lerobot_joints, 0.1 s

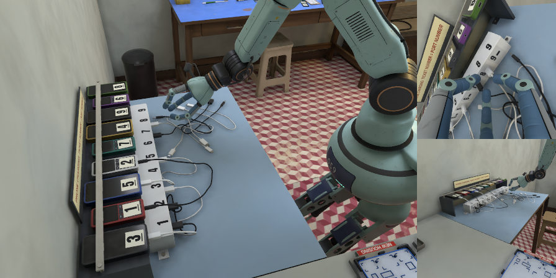R joints 34 26 120 134 42 22, 531 -243 81, 85 -4 -53, -53 -4 -85, 26, tips 0 -21 147, 18 11 146, -18 11 146. Torso joints 203. Base. Camera 615 573 672, -18 -73 -66, -97 25 0
{"j1.pos": 33.6, "j2.pos": 26.4, "j3.pos": 120.3, "j4.pos": 133.9, "j5.pos": 42.0, "j6.pos": 21.8, "grip.pos": 19, "thumb_x.pos": 0.0, "thumb_y.pos": -20.9, "thumb_z.pos": 146.6, "index_x.pos": 18.4, "index_y.pos": 10.9, "index_z.pos": 146.5, "middle_x.pos": -18.4, "middle_y.pos": 10.5, "middle_z.pos": 146.4, "t1.pos": 203.3, "forward.pos": 0.0, "left.pos": 0.0, "turn_left.pos": 0.0}

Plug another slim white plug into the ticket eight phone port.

{"j1.pos": 35.0, "j2.pos": 22.1, "j3.pos": 122.5, "j4.pos": 130.2, "j5.pos": 41.2, "j6.pos": 25.0, "grip.pos": 19, "thumb_x.pos": 0.0, "thumb_y.pos": -21.1, "thumb_z.pos": 147.0, "index_x.pos": 18.9, "index_y.pos": 11.3, "index_z.pos": 146.8, "middle_x.pos": -18.6, "middle_y.pos": 10.5, "middle_z.pos": 146.4, "t1.pos": 203.3, "forward.pos": -0.1, "left.pos": 0.0, "turn_left.pos": 0.0}
